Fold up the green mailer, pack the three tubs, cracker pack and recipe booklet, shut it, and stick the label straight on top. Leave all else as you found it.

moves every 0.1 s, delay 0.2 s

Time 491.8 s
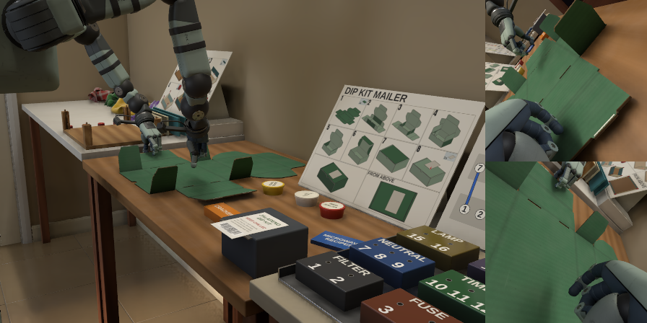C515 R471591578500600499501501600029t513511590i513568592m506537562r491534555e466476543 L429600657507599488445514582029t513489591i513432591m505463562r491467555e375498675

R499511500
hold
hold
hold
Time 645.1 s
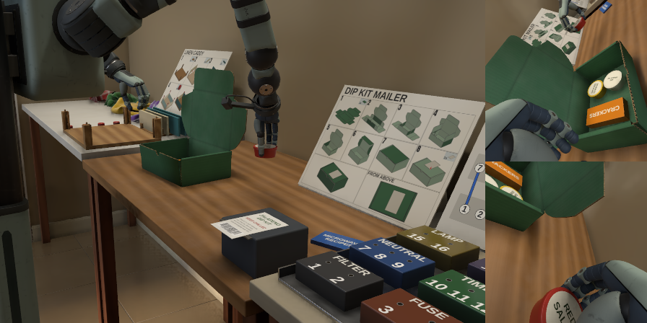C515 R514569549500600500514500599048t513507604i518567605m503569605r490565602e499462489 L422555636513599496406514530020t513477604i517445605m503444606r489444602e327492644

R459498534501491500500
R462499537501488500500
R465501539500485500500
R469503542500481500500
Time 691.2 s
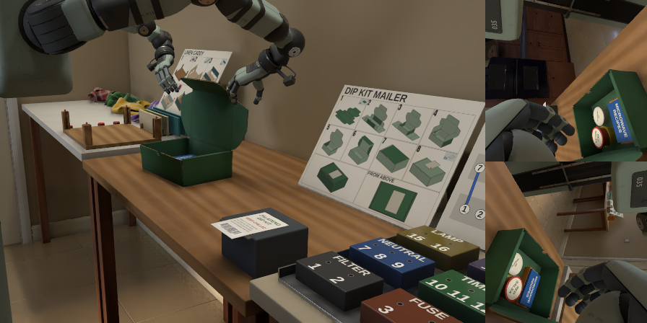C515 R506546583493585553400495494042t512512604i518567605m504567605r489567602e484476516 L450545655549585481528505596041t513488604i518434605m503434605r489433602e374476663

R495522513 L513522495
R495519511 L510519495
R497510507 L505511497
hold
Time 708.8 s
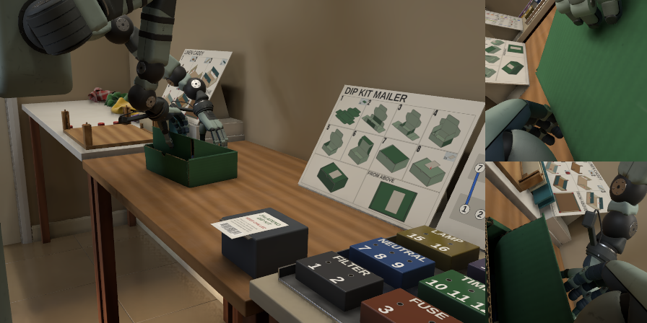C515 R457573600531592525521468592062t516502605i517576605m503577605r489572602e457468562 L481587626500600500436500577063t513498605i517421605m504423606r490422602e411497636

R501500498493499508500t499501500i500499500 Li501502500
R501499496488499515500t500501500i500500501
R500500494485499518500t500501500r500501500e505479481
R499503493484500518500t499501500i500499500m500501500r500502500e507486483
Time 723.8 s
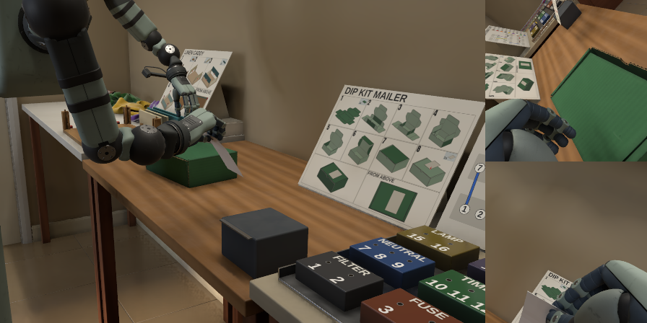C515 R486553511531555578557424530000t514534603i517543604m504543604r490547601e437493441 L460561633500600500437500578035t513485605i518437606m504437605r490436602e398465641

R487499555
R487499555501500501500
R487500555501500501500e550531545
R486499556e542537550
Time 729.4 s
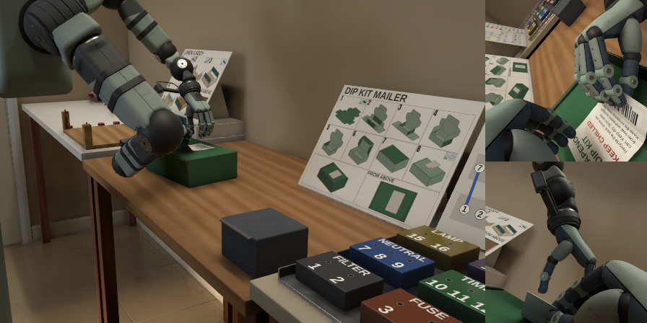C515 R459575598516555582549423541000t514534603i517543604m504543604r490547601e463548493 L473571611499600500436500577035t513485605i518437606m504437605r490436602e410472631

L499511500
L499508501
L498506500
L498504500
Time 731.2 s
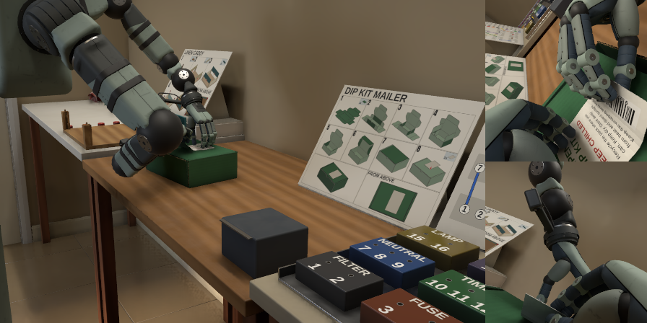C515 R459575598516555582549423541004t514530603i517547605m504547604r490551601e464548493 L474578609500600499436501577034t513484604i518436605m503438605r490436602e412479630

Rt499494500m500502500
Rt499497500i500501500m500501500 Lt499501499m500497501
R497499499
R495498496t500501500
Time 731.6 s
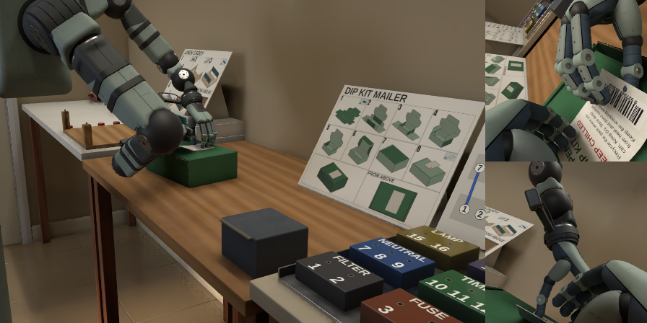C515 R459575598516555582549423541020t513520604i518553605m504553605r490554602e464548493 L474578609500600499436501577034t513484605i518437605m503438605r490436602e412479630

R492497491t500501500 Lm500497502
R491497485t501501500
R492496480t501501500 Lt500500501m500496502
R499495478499500501500t501503500
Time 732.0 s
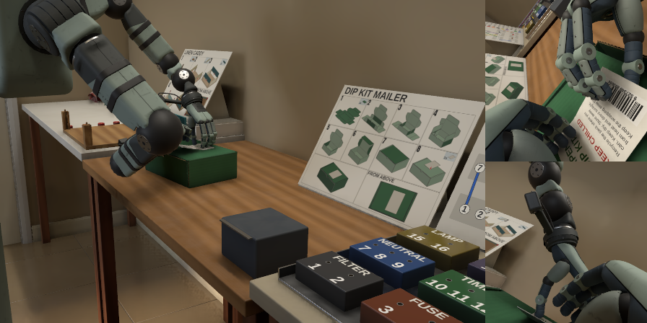C515 R458574597517555582549423541020t511521604i517554605m504554605r490554602e463548492 L474578609500600499436501577035t512485604i518437605m504438605r490436602e412479630

R510492473498500502500t501504500 Lm500496502
R520489469497500504500e509469466
R525487466497500504500t500502500
R526486465497500504500
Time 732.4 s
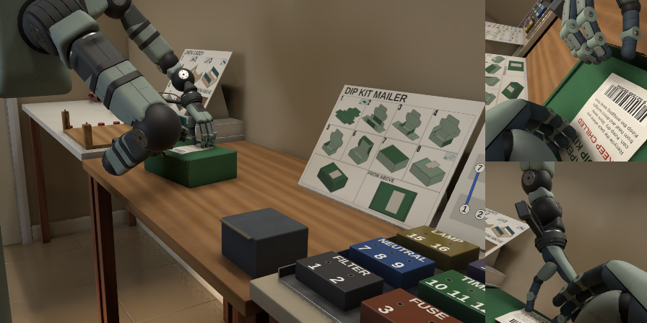C515 R458572587516556581551425542018t512523604i517554605m504554605r490554602e464543484 L474578609501600499436501577035t512485605i518437605m504437605r490436602e412479630

R526487465497500504500 Lm499496502
R526487465496500505500 Lm499495502
R526487466496500505500
R524487468497500504500 Lt501499499
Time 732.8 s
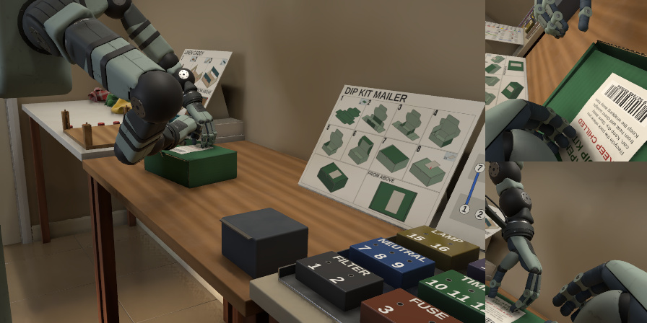C515 R469567572512561579555430545016t513525604i517554605m504554605r490554602e466525468 L474578609500600500436501577035t512485605i518437605m504438605r490436602e412479630

R515491480498500502500
R505496493
Lm500494502
hold
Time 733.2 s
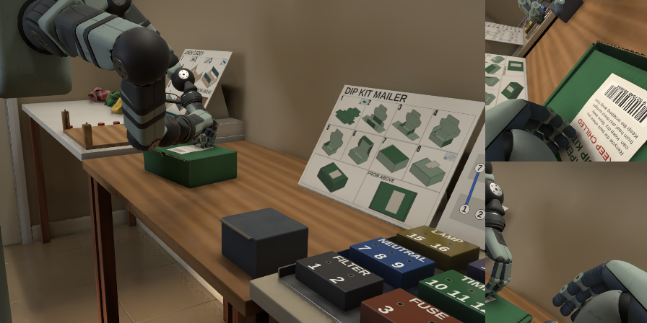C515 R478562559508565576559436548016t513525604i517554605m504554605r490554602e463509457 L474578609500600500436501577034t513484604i518437605m503438605r490436602e412479630

Lt500501501
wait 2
R500501501
hold
Lt499500500
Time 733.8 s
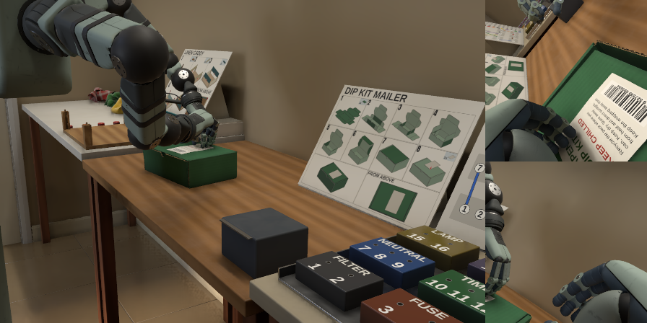C515 R478562559508565576559436549016t513525604i517554605m504554605r490554602e463509457 L474578609501600499436501577035t513485605i518437605m503437605r490436602e412479630

hold
hold
L497495500m499494501
L494488497
L487488490m500498500
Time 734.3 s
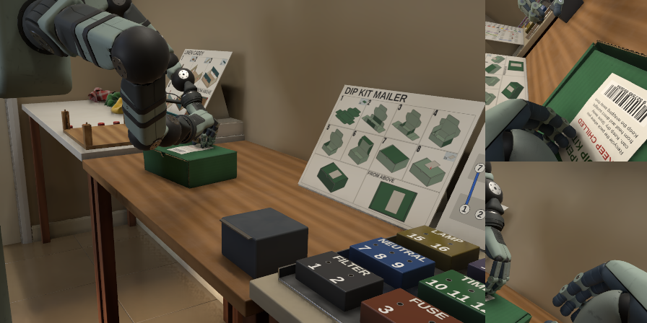C515 R478562559509565576559436549016t513525604i517554605m504554605r490554602e463509457 L474578609500600500436501577035t513485605i518437605m503437605r490436602e412479630

L478493484m500504499
L474497481m501505499
L476500482
L483506487
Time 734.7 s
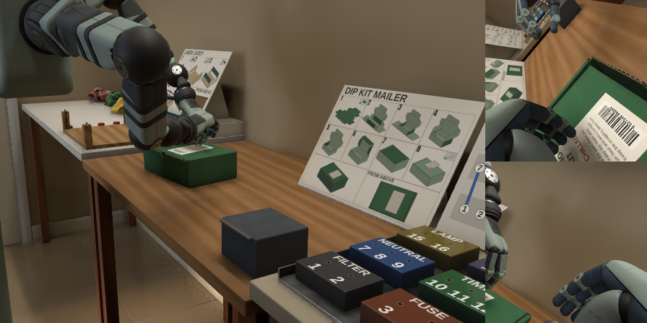C515 R478562559508565576559436549016t513525604i517554605m504554605r490554602e463509457 L468575605500600500436500577036t512485605i518437605m503434606r490436602e411473629

L490511493
L495511498500500500500
L497507500
R498499500 L498503500
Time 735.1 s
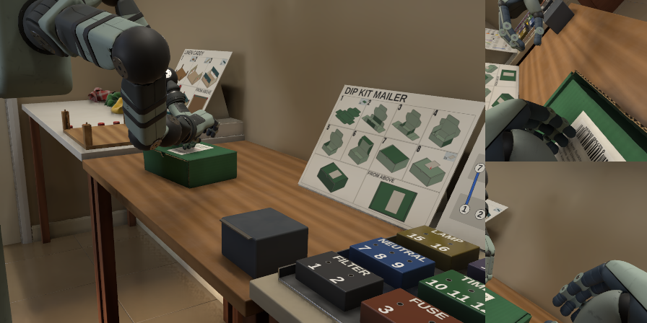C515 R478562559508565576559436549016t513525604i517554605m504554605r490554602e463509457 L462578600499600500436500577035t512485605i518437605m504437605r490436602e411471627

hold
hold
hold
L498503501
L498504501
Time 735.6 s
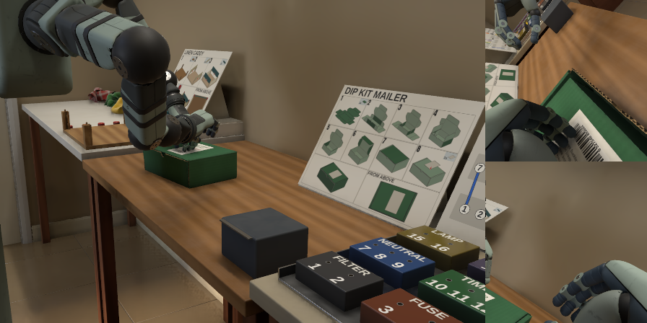C515 R478562559508565576559436549016t513525604i517554605m504554605r490554602e463509457 L462579600500600500436500577035t512485605i518437605m504437605r490436602e411472627

Lt501499500
hold
Lm499499501
hold
Rt500498500i500502500m500502500r500502500 L498502501t501501499i500498500m499497501r500498500
Rt500494500i500506500m500506500r500505500 L498491501t501505499i500495500m499493501r500495500
Rt500491500i500509500m500509500r500508500 L496479503500499500500t501510500i500491500m500488501r500492500
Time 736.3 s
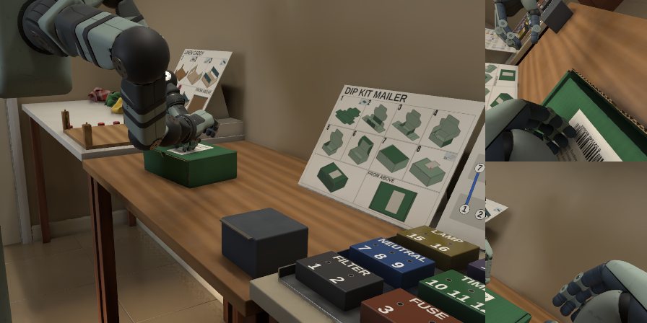C515 R478562559509565576559436549016t513525604i517554605m504554605r490554602e463509457 L462579600500600500436500577035t512485605i518437605m503437605r490436602e411472627

Rt500489500i500511500m500511500r500510500 L486472510499495499500t500512500i500489500m500488500r500490500
Rt500489500i500511500m500511500r500511500 L474473519499490498500t500508500m501493499
Rt500488500i500511500m500511500r500512500 L465477528498486497500
Rt500489500i500510500m500510500r500511500 L461480531498484496500
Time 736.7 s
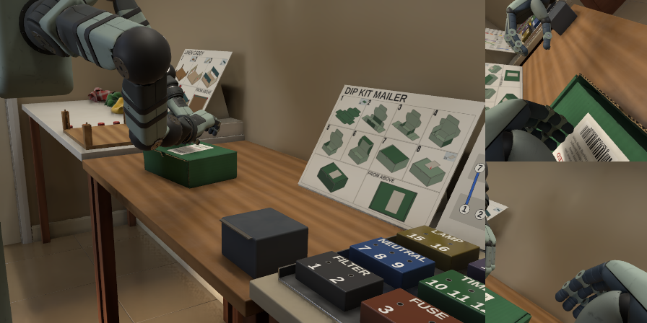C515 R479563559508565576559436549032t513517604i517562605m504562605r490562602e463509457 L460572602500600500434500575052t513493604i518429605m503427606r490429602e408465628

Rm500507500 L461482532497484496500
L461482533498484497500
L461482532498484497500
L461482531498484497500
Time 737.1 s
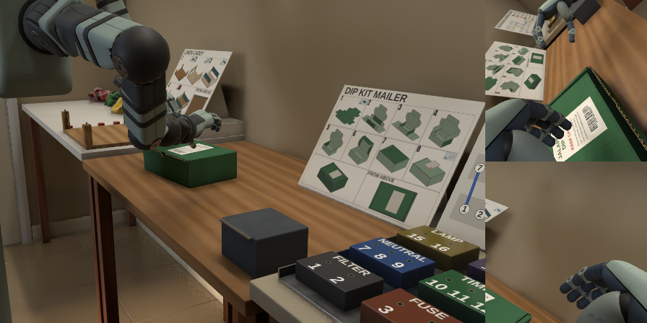C515 R478562559508565576559436549057t512505604i517574606m504574605r490575602e463509457 L445563615506600497419506558059t513496604i518424605m504424605r490424602e394455637

L461482531497484497500
L463483530497485497500
L476490519499491498500
L491496506
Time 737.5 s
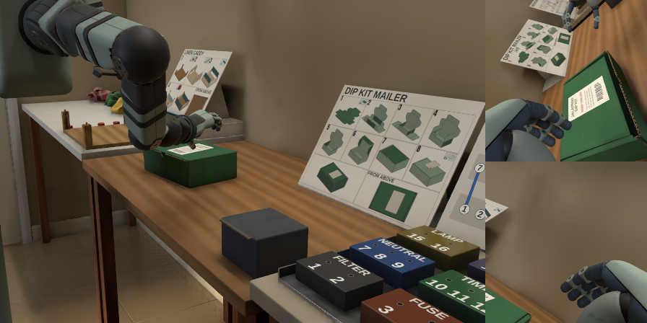C515 R478562559508565576559436549060t512503604i517575606m504575605r490576602e463509457 L429555629511599496408512537059t513497604i518424605m504424605r490424602e375448645

hold
L501500499500500501500
hold
hold
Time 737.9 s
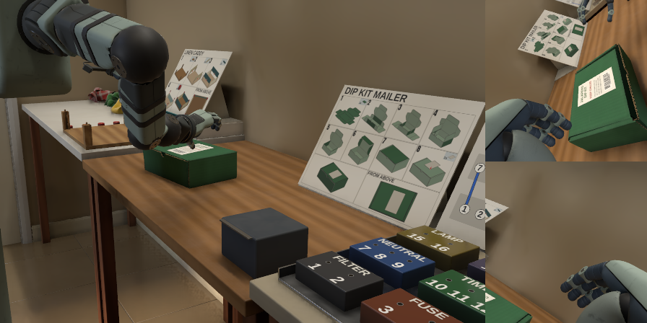C515 R478562559509565576559436549060t512503604i517575606m504575605r490576602e463509457 L423553634514599496405514529059t513497604i518424605m504424605r490424602e367446647

hold
hold
hold
R499499499
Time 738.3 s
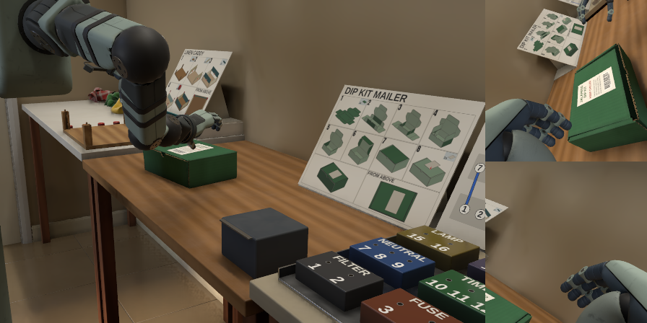C515 R478562559509565576559436549060t512503604i517575606m504575605r490576602e463509457 L423553634513599496405514529059t513497604i518424605m504424605r490424602e367446647

hold
R498499500
hold
hold
hold
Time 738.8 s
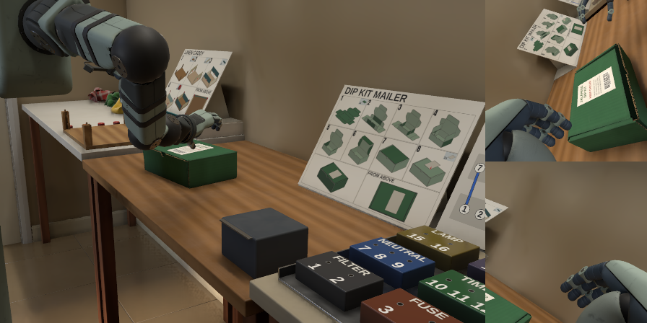C515 R478562559509565576559436549060t512503604i517575606m504575605r490576602e463509457 L423553634513599496405514529059t513497604i518424605m504424605r490424602e367446647

hold
hold
hold
hold
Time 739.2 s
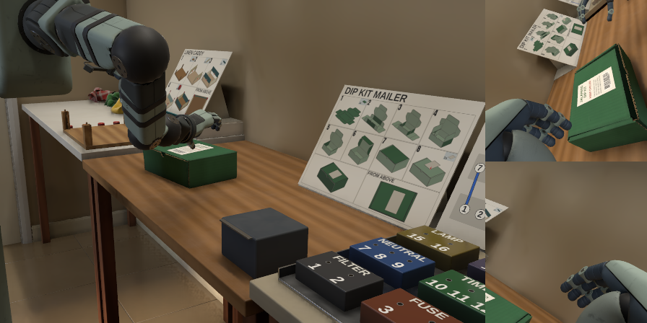C515 R478562559508565576559436549060t512503604i517575606m504575605r490576602e463509457 L423553634513599496405514529059t513497604i518424605m504424605r490424602e367446647

done
